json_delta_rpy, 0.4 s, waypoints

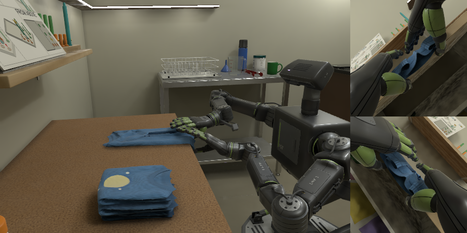R 511 -65 760, 66 11 -74, 63 46 63, 77, tips 13 55 118, 27 142 99, 4 151 105, -17 143 100, -38 123 85. L 513 32 757, 88 -10 -46, -43 24 -87, 68, tips 11 -53 119, 25 -133 108, 4 -139 113, -17 -136 106, -38 -123 85. Base. Camera 687 977 1187, -12 -95 -29, -99 13 -2

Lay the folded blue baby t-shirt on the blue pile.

{"right": {"position": {"x": -12.5, "y": 1.6, "z": 11.7}, "rotation": {"roll": 3.9, "pitch": 0.7, "yaw": -1.6}, "grip": 0.81, "thumb": {"thumb_x": -0.3, "thumb_y": -1.6, "thumb_z": 1.4}, "index": {"index_x": 0.1, "index_y": 0.0, "index_z": 0.1}, "middle": {"middle_x": 0.0, "middle_y": -0.2, "middle_z": 0.2}, "ring": {"ring_x": -0.2, "ring_y": 0.3, "ring_z": -0.1}, "little": {"little_x": -0.3, "little_y": -0.6, "little_z": 0.3}}, "left": {"position": {"x": -12.8, "y": -0.8, "z": 12.0}, "rotation": {"roll": -0.8, "pitch": 4.5, "yaw": -1.2}, "grip": 0.70, "thumb": {"thumb_x": 1.3, "thumb_y": -0.9, "thumb_z": -1.0}, "index": {"index_x": -0.1, "index_y": 0.3, "index_z": 0.2}, "middle": {"middle_x": 0.0, "middle_y": 0.6, "middle_z": 0.6}, "ring": {"ring_x": 0.1, "ring_y": 0.7, "ring_z": 0.8}, "little": {"little_x": 0.1, "little_y": 0.0, "little_z": 0.0}}, "base": {"forward": 0.1, "left": 0.0, "turn_left": 0.0}}
